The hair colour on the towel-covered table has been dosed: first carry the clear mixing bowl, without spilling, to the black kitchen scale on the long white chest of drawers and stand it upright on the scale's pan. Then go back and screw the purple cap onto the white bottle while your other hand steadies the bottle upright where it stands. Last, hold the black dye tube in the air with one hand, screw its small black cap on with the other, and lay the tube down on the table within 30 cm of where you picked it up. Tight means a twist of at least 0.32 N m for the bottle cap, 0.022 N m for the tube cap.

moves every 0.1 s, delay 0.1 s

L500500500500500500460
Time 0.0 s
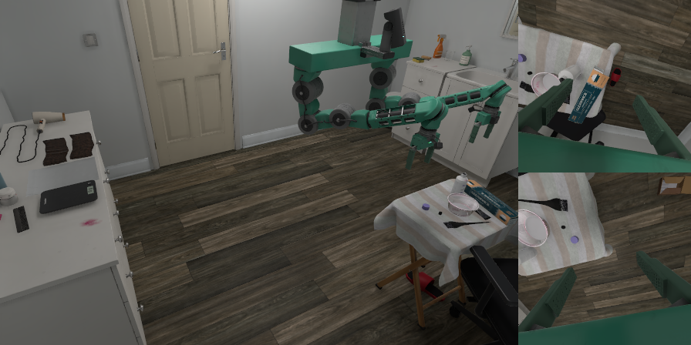C534 R672694556500600500411500455104e596658606 L774696620500600500589500545104e697666664

L499501499500502499460
L497503497501506499460
L491508492501512497500
L484514485502517496460
L476521477502521495460
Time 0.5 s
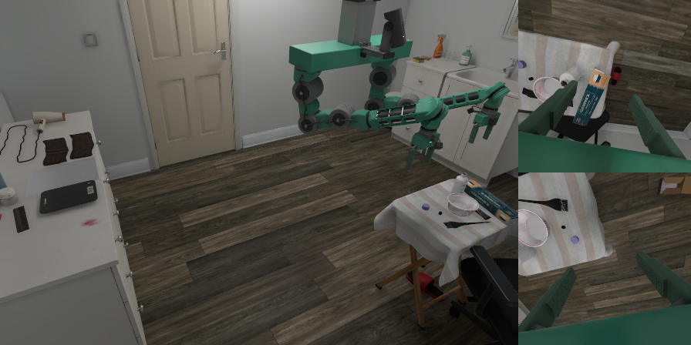C534 R672694556500600500411500455104e596658606 L772698618503600501594497535084e696667664

L469527471501521494465
L465530467501520494500
L464532466501518495500
L465531465500517496500
L465531466499516496500
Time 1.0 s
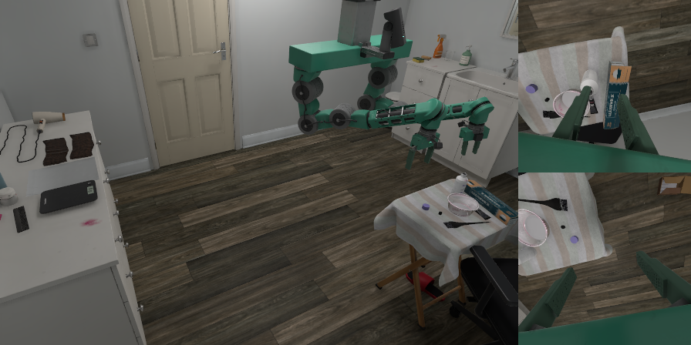C534 R672695556500600500411500455104e596658606 L757712603513599501599487502044e684678664

L466531467499515496500
L466532467499515496500
L466533466499516495500
L467533466498517495500
L468536466498519494500
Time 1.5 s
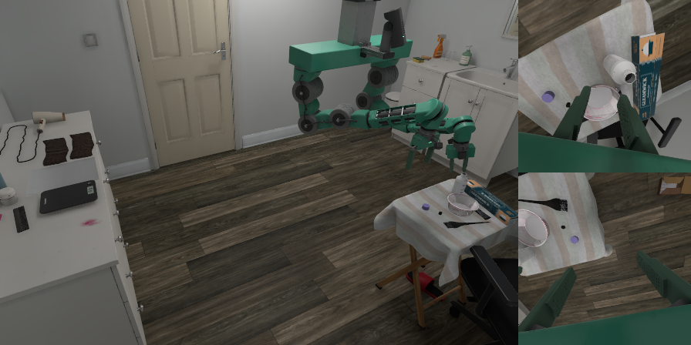C534 R672694556500600500411500455104e596658606 L741726588519598496596481479044e676688665

L472536467497521494500
L479530473497520494500
L487521482497516495500
L495511490498510497500
hold
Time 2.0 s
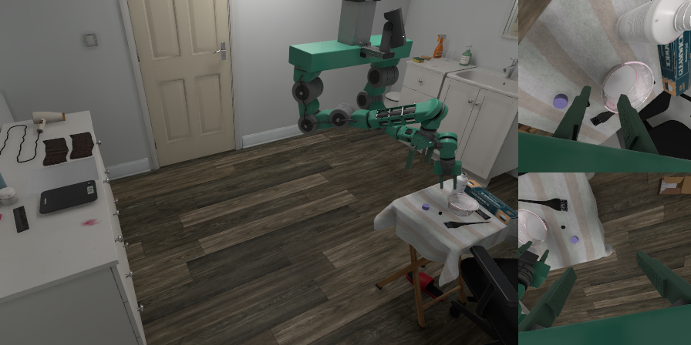C534 R672694556500600500411500455104e596658606 L729742574526595485581470450044e671694667

L501501499499501500500
hold
L500500501
L500501500
L502506499
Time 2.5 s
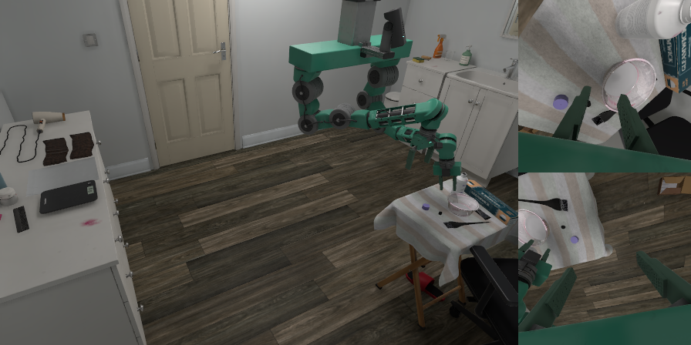C534 R672695556500600500411500455104e596658606 L729742573526595483580469448044e670695668

L504514498
L506523497
L508528495
L507529495500501500500
L507523496
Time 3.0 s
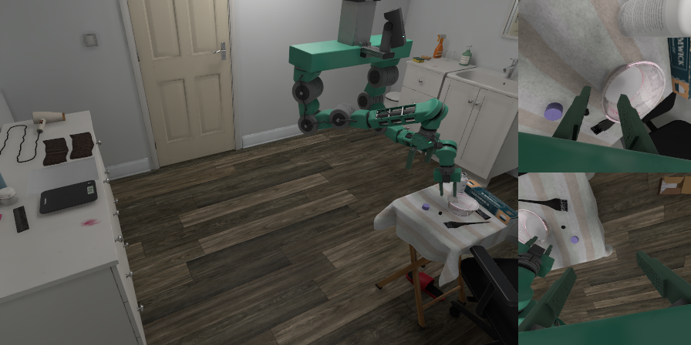C534 R672694556500600500411500455104e596658606 L731752572526595483580470448044e671697666

L504516497
L503509499500500500460
L501504499500500500460
L500501500500500500460
hold
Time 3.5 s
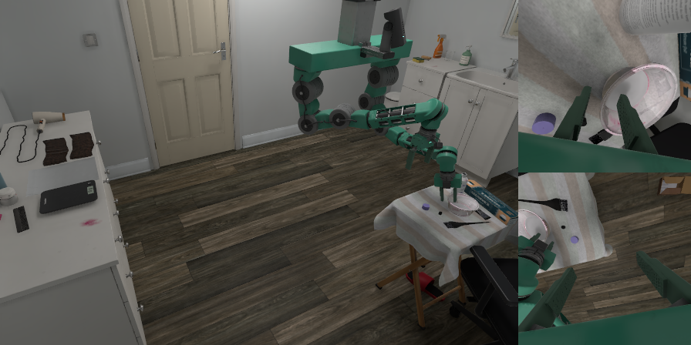C534 R672694556500600500411500455104e596658606 L733758571525595483579470447040e672698665

L500500500500500500464
hold
hold
hold
hold
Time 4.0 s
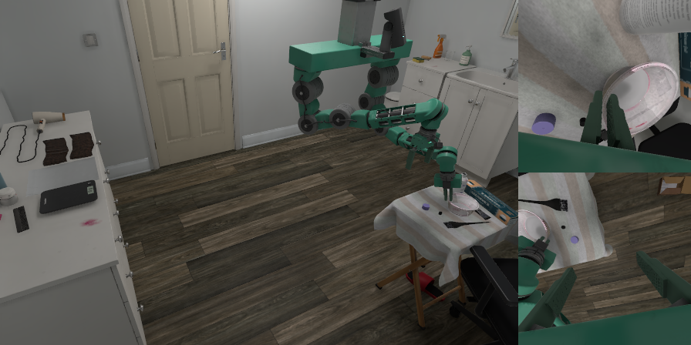C534 R672694556500600500411500455104e596658606 L733758570525595483579470447009e672698665

hold
hold
hold
L500497500
L500492500
L500481500
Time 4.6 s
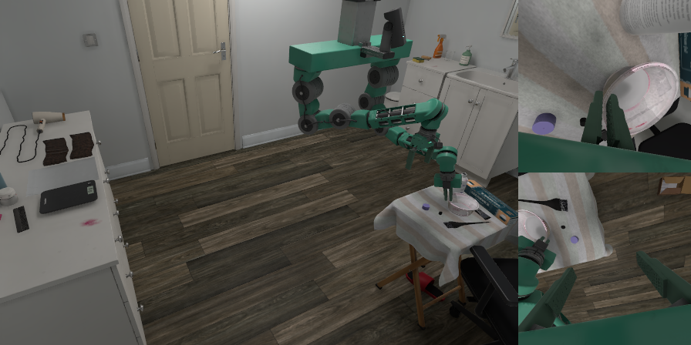C534 R672694556500600500411500455104e596658606 L733758571525595483579470447009e672698665

L500470500
L501457499
L500448500
L500442500
L500441500
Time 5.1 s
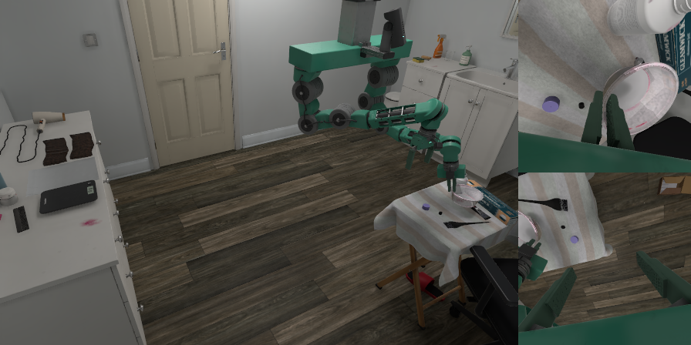C534 R672694556500600500411500455104e596658606 L733742571525595483579469447009e673695664

L501441499
L501441499
L500444500
L500450500
L500462500
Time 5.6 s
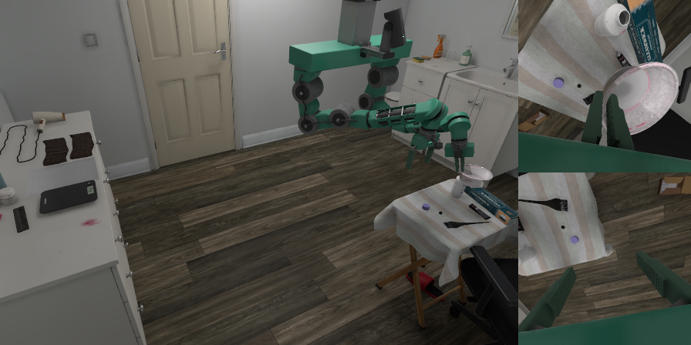C534 R672694556500600500411500455104e596658606 L733713571525595483579469448009e675686659

Re500501500 L500475500e502486496
L500488500e500492499
Le499497500
L500500500
hold
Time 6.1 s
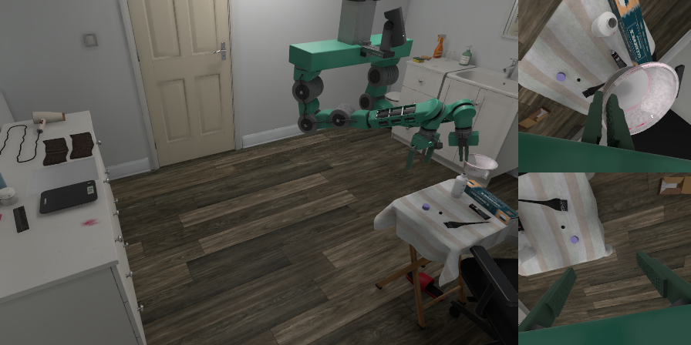C534 R672695556500600500411500455104e596658606 L733702571525595483579470447009e676681657

hold
B498497496
B492487484
B484473468
B476461454
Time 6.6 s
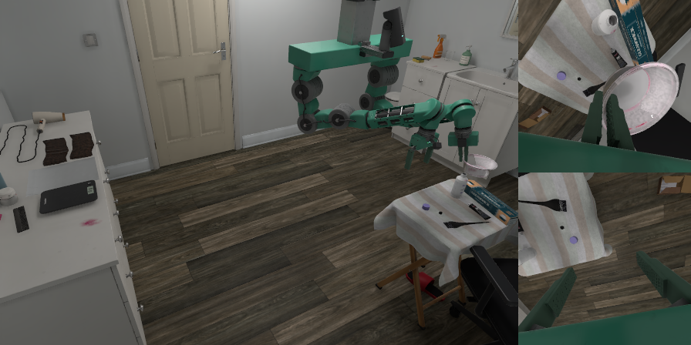C534 R669694556500600500410500456104e593658606 L730701569525595483578470446009e674681656

B471454446
L499500501499500499500 B469452443
B472457448
B478465457
B487478473
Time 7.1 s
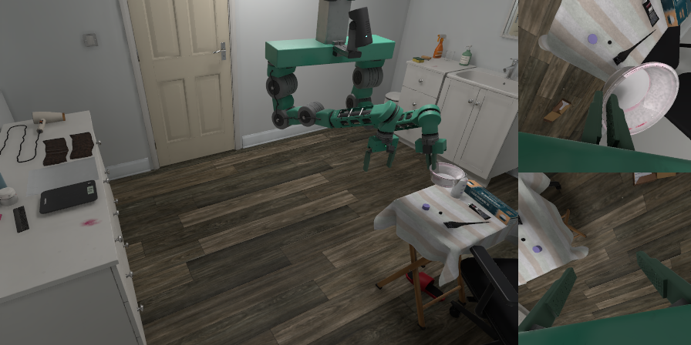C534 R626694550500600500404500472104e557658614 L688702553522595479568469434009e646681648

B494489487
B496489488
B493477475
L496501499 B488461459
B484450448
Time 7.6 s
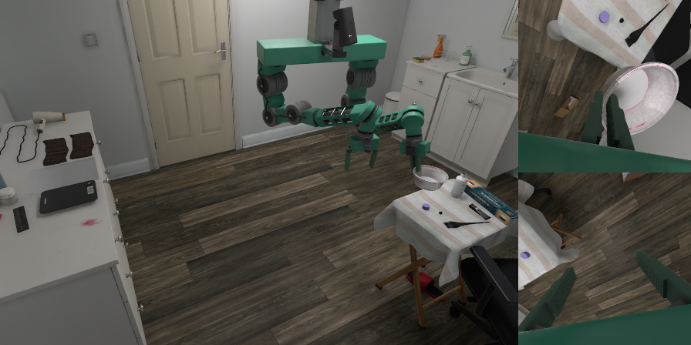C534 R604694550501600500402501482104e542658618 L666701546520595476561469427009e634681645

B482445443
B483448446
B486458456
B491472470
B496487486
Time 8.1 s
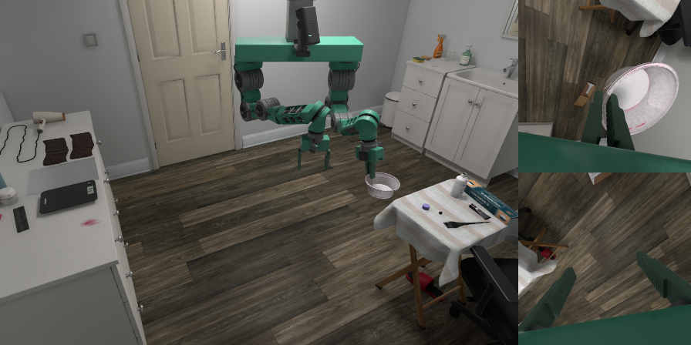C534 R552695550500600500400500500104e508658629 L613702535515595473547469417009e603681638

B499490489
B499479478
B498462461
L491502501 B497449449
B496443443
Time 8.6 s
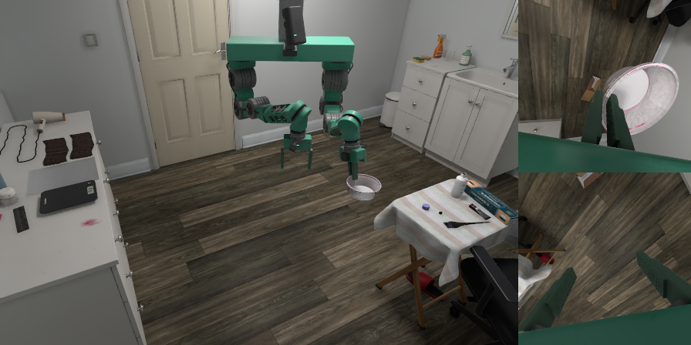C534 R533694552500600500400500509104e494658634 L592701532513595472540469414009e589681635

B496445445
B496453452
B498468467
B499484483
B501491490
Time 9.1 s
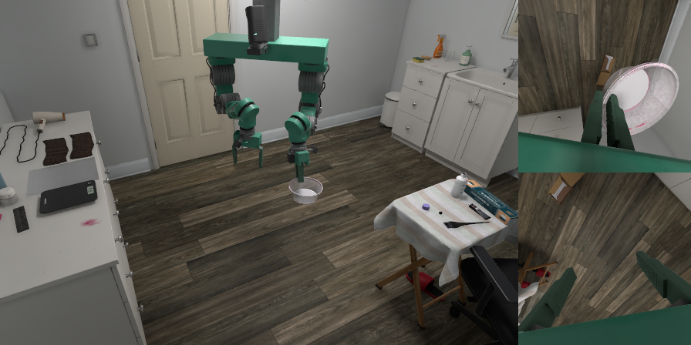C534 R484694559500600500404500526104e462658646 L539702529508595470524469408009e556681631

B504483481
B507466465
B509452452
B510445445
B510445445
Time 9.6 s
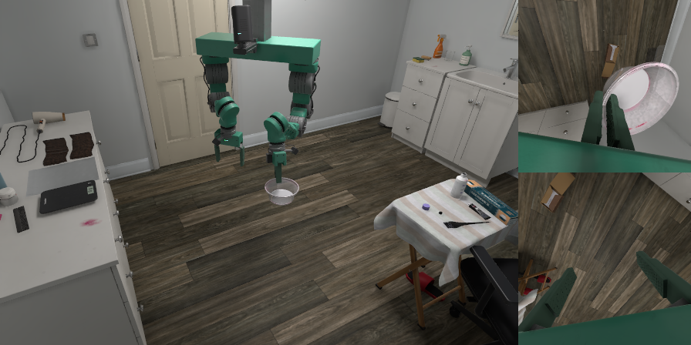C534 R461694563500600500407500536104e446658652 L513702527505595469515469406009e539681628

B508451451
B506463463
B504480479
B503491490
B506487485
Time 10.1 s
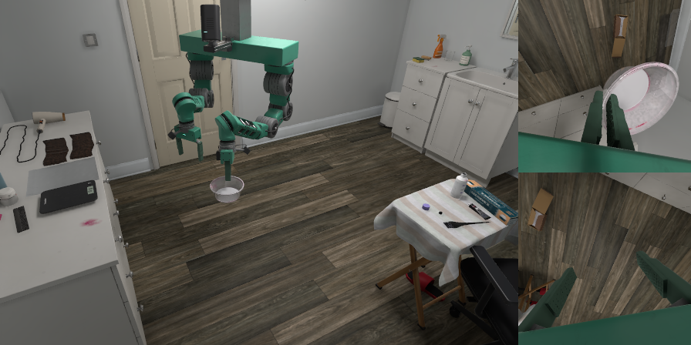C534 R420694575500600500413500549104e421658665 L466702532500595469500469405009e508681626

B513474470
B519459455
B522450446
B522448444
B521452448
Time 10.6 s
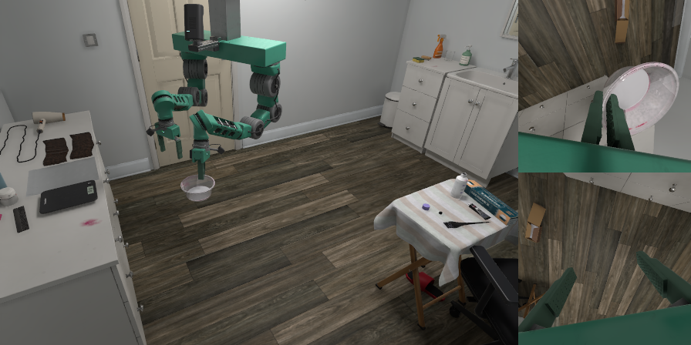C534 R392694582500600500420500559104e403658673 L433701534496595469489469406009e485681624

B517463460
B511476474
B505489487
B507491488
B516482475
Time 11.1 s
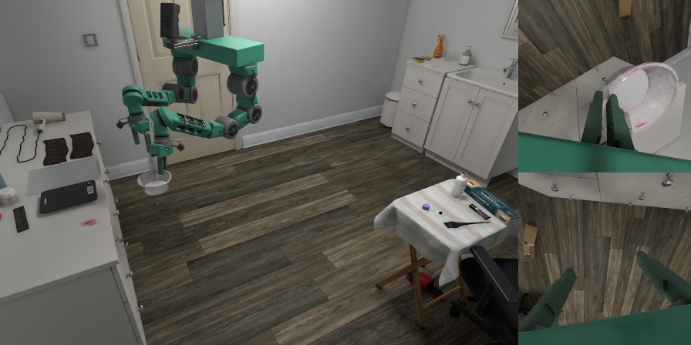C534 R361694596500600500428500569104e383658684 L395702544492595470477469408009e459681625

B526469459
B533460447
B536456443
B534458445
B529465454
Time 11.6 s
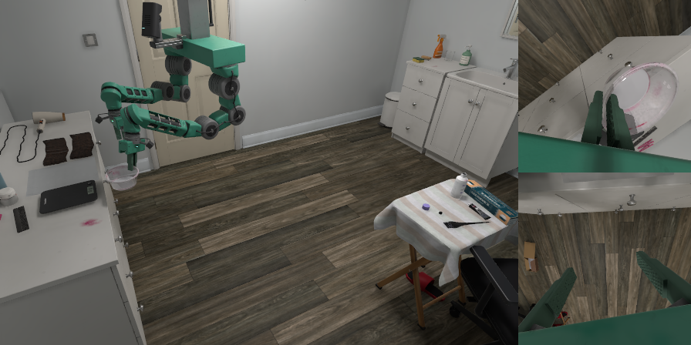C534 R329694610500600500439500579104e363658694 L354702553488595471464469412009e429681625

B520476469
B509489485
hold
hold
hold
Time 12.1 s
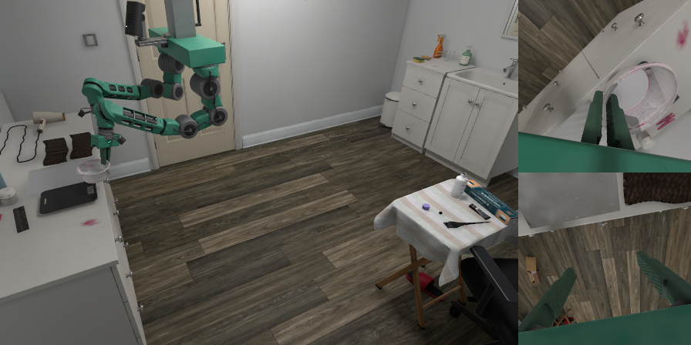C534 R307694622500600500447500585104e350658703 L327702563485595473455469416009e409681627

hold
hold
hold
L495501496
L486503493
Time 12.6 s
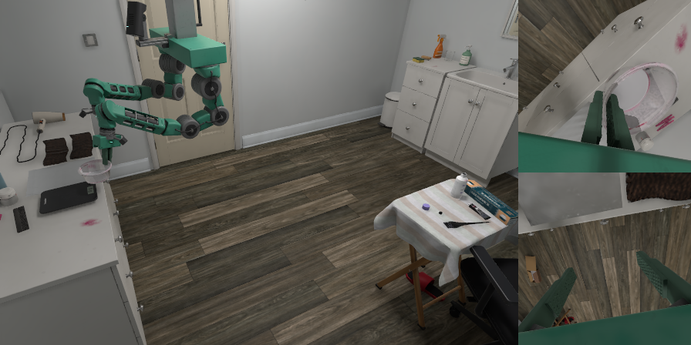C534 R308694622500600500447500585104e350658702 L328702563485595473455469416009e409681627

L475505486
L468506482
L463507479
L461507479
L463508480
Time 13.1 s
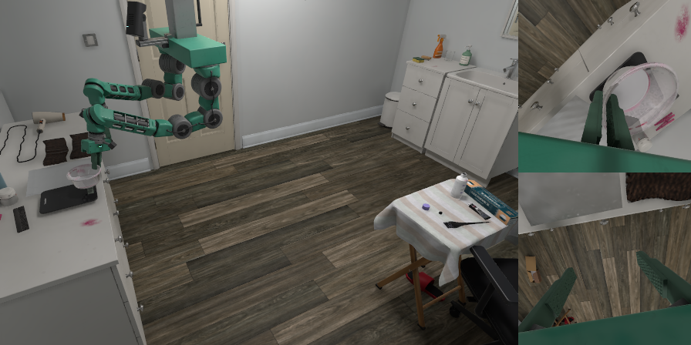C534 R308694622500600500447500585104e350658702 L316704556486595473455470416009e399678621

L468510482
L478513487
L488516493
L495516498
L499513500
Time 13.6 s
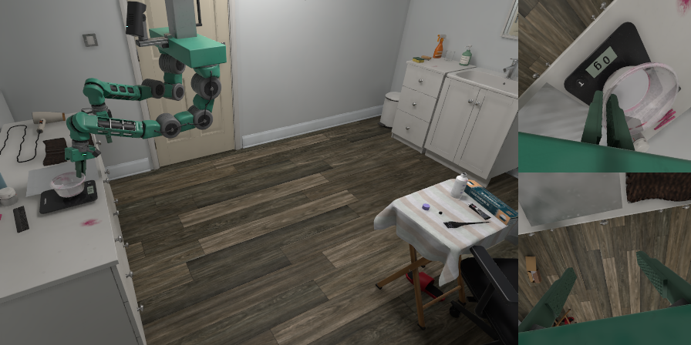C534 R308694622500600500447500585104e350658702 L303710549486595473455469416009e389674615

L500509500
L500505500
hold
L500502500
hold
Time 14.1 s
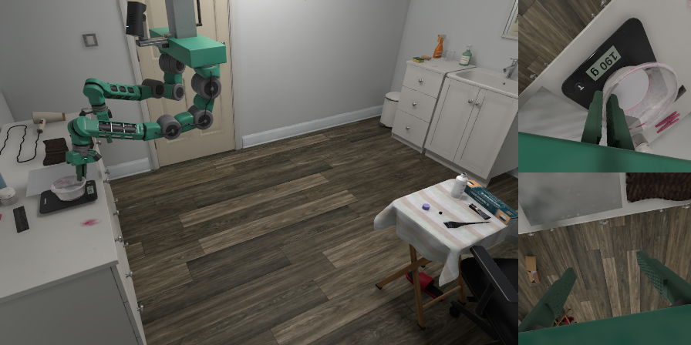C534 R308694622500600500447500585104e350658702 L302714549485595472455469416009e390676615

hold
L500502500500500500517
hold
hold
hold
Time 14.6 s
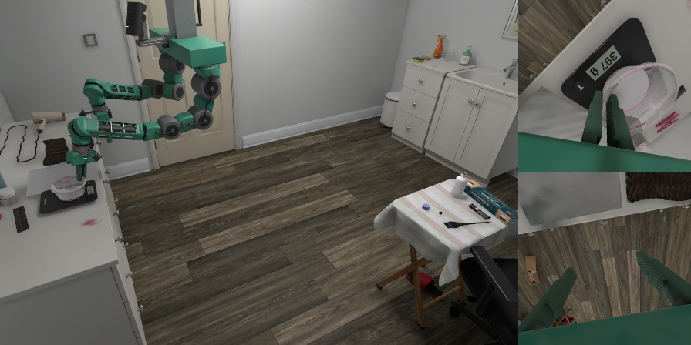C534 R308694622500600500447500585104e350658702 L302714549485595472455468416009e390676615

hold
hold
hold
hold
hold
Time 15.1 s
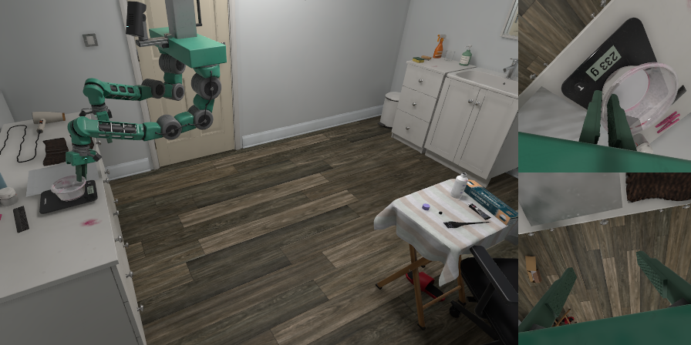C534 R308694622500600500447500585104e350658702 L302714549485595472455469416015e390676615

hold
L500497501500500500510
L501493502
L503485505501500500500
L505476509502500499500
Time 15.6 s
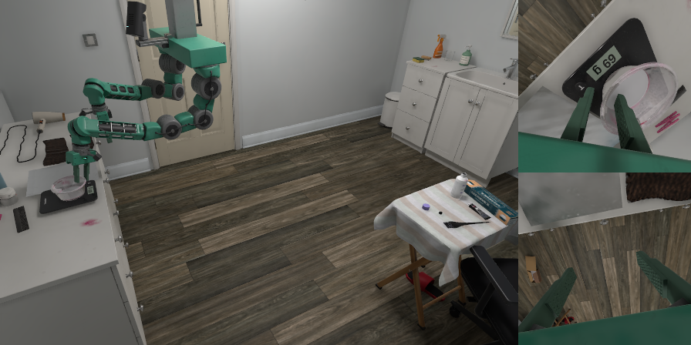C534 R308694622500600500447500585104e350658702 L303714549485595472455469416034e390676615

L509468514505500497500
L512464519510500495500
L515463523514500493500
L517462525516500491500
L515469523515500492500
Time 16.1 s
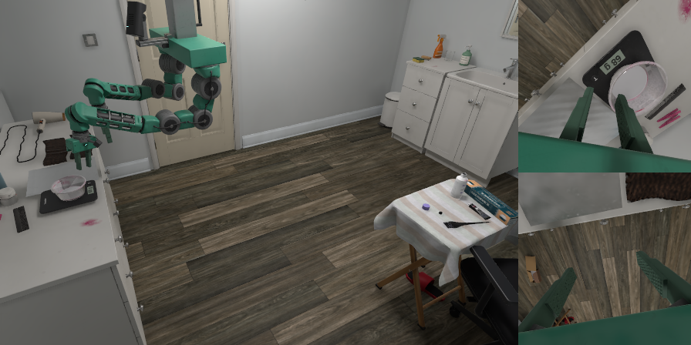C534 R308695622500600500447500585104e350658702 L307698556491598483454481413036e389668615

L512478517512500494500
Re500501500 L508488510507500496500e500477498
hold
L501498502501500499500
hold
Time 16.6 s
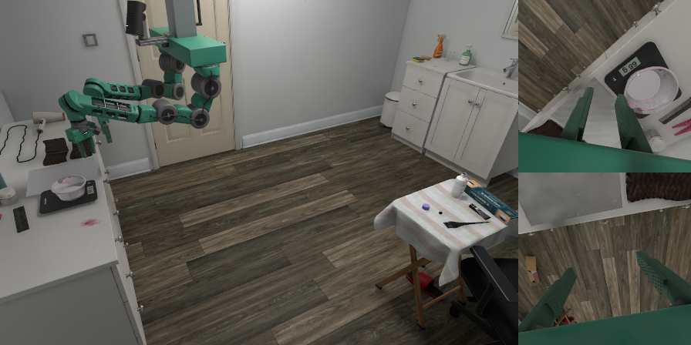C534 R308694622500600500447500585104e350658702 L312688564499600499453499412036e388655613

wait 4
L500500499
hold
hold
hold
B499501501
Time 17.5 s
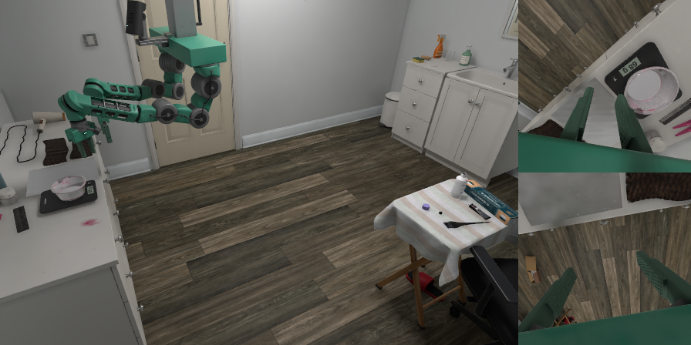C534 R308694622500600500447500585104e350659702 L313688563500600500453500412036e388655613

B493505505
L501501500 B483513513
B471523523
L505501499 B461531532
B454535536
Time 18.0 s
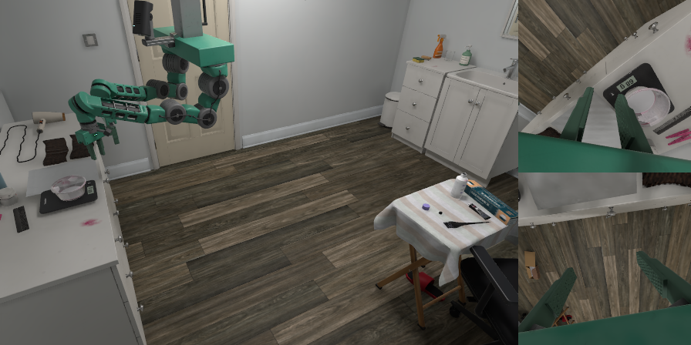C534 R318694618500600500444500583104e358658700 L324688560500600500456500410036e399655612

B452536538
B453536537
B459532533
B468525525
B479516517
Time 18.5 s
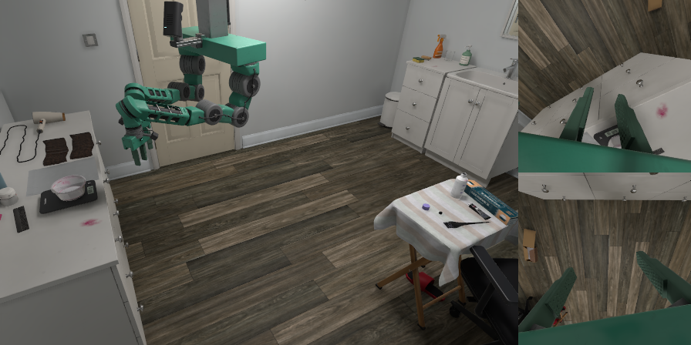C534 R363695605500600500433500574104e388658692 L378689548500600500469500405036e440655610

B491508508
B494507507
B488515513
B477528524
B468538532
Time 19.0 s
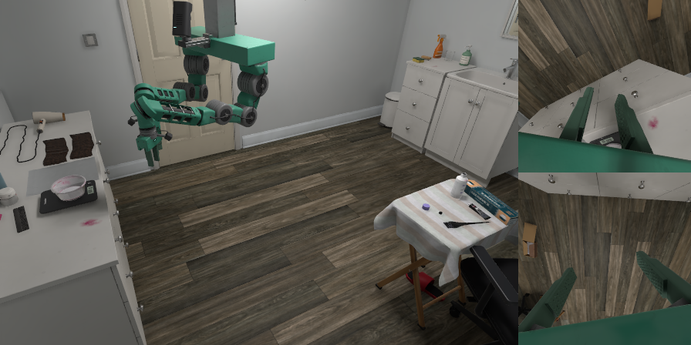C534 R375694601499600500429500571104e398658689 L392688545499600500473499404036e454655610

B462544537
B460546539
B462544537
B467539532
B474530525
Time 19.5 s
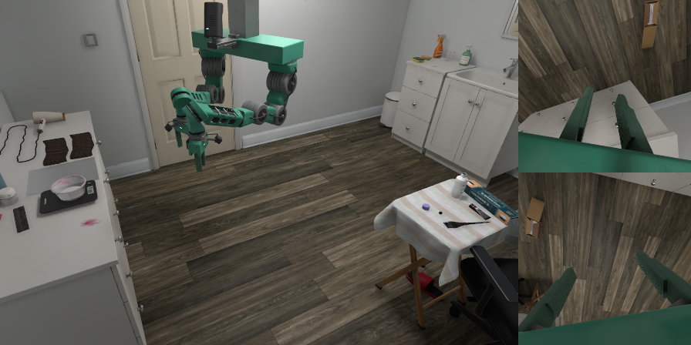C534 R415695591500600500421500562104e428658681 L439688537500600500485500401036e493655609

B484519516
B493509508
B495509507
B491519514
B483533524
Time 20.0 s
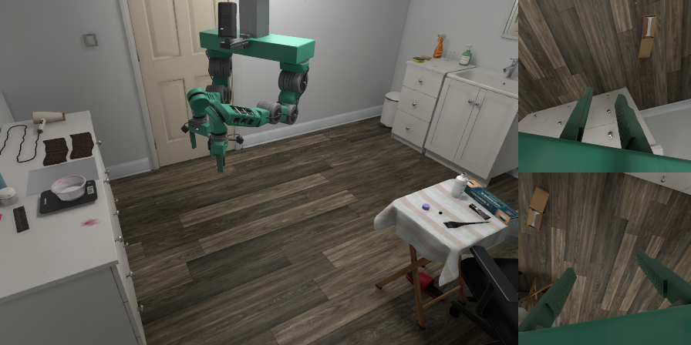C534 R434694587499600500418500557104e441659678 L462688535499600500491500400036e511655611

B476544533
B471551537
B470554539
B471552537
B475545533
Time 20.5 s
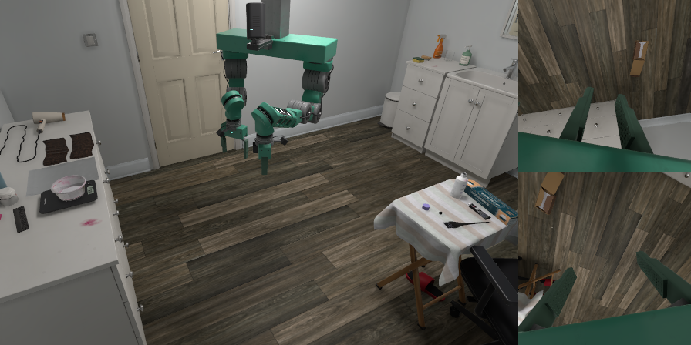C534 R476695579500600500411500546104e469658670 L510688530500600500504500400036e545655611

B481535526
B488522517
B495510507
B497509506
B495520514
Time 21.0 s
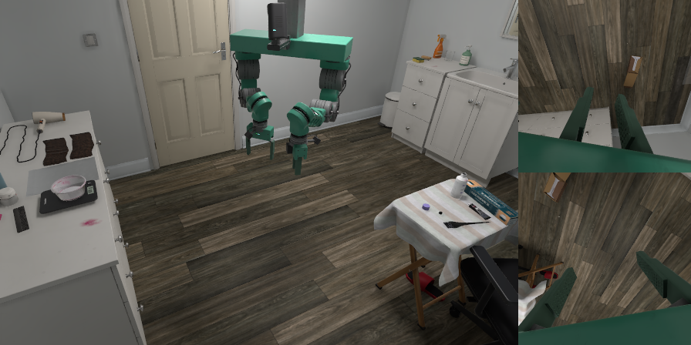C534 R500695576500600500408500540104e489658666 L537688531500600500511500401036e570655614

B490535524
B486548532
B483556538
B482558539
B482557538
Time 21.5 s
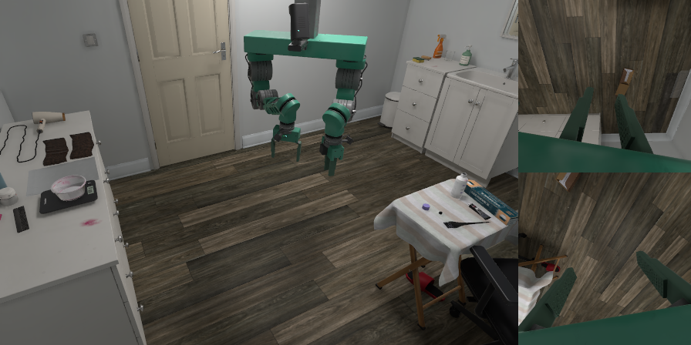C534 R529694571500600500405500532104e510659660 L569688529500600499520499402036e596655615

B485550533
B489538526
B493525517
B497511508
B499509506
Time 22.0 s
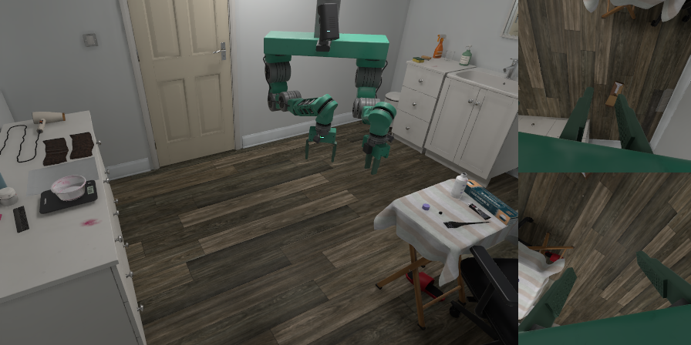C534 R567695569500600500402500521104e538658655 L612688531500600499530500405036e628655619

B498520513
B497536524
B495549532
B494558537
B494561539
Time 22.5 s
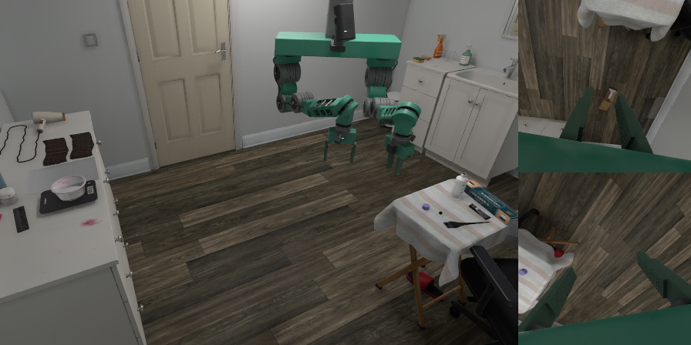C534 R587694567500600500401500515104e554659651 L635688532500600499536499407036e646655621

B494557538
B495551534
B496540526
B498526517
B499511507
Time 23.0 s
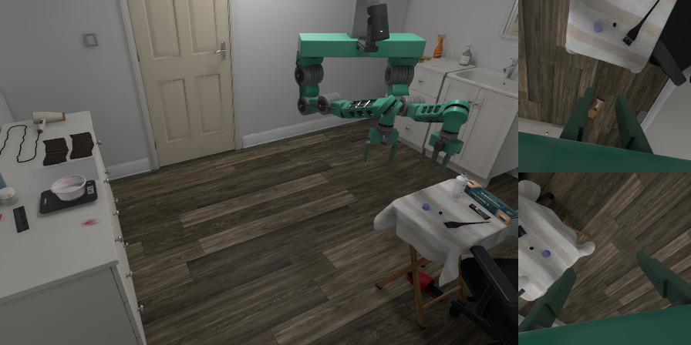C534 R634694566500600500400500502104e587658645 L685688538500600500548499412036e682655628

B501509507
B503520514
B505537525
B506552533
B506559538
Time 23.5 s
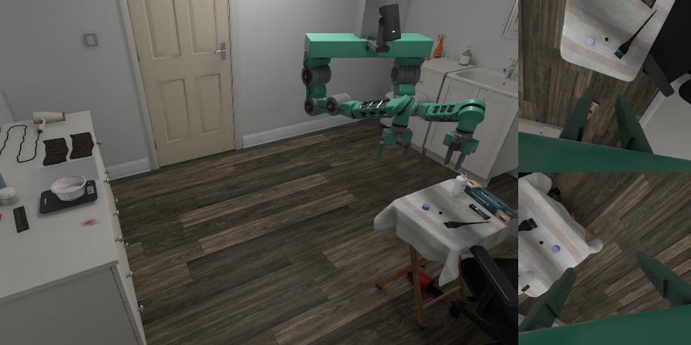C534 R651694566500600500400500496104e599659643 L704689540500600500553499415036e695655630

B506561539
B506558538
B505550533
B502538526
B498523516
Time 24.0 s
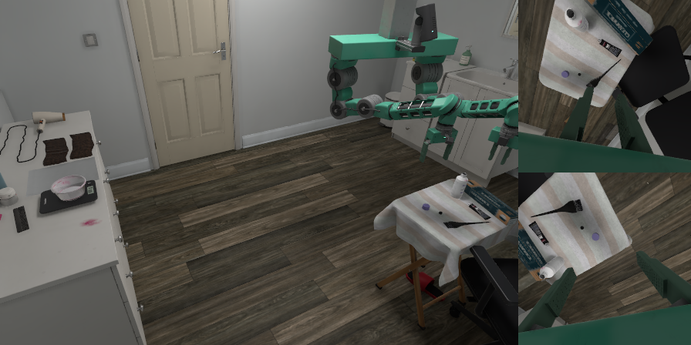C534 R697694568500600500402500483104e635658637 L753688550500600499564499423036e732655637

B498509507
hold
hold
hold
hold
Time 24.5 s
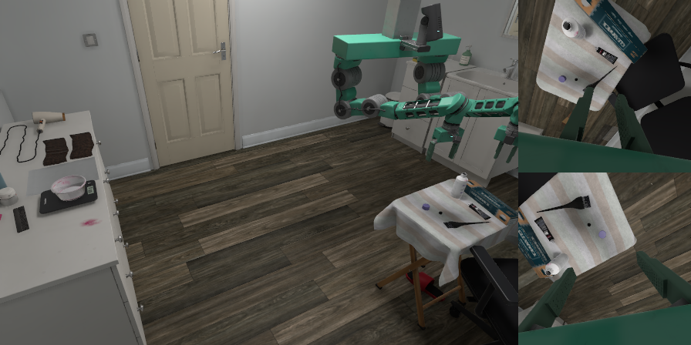C534 R702694569500600500402500481104e642658638 L758688552500600499565500424036e739655641

hold
hold
hold
hold
R500501500 L500501500
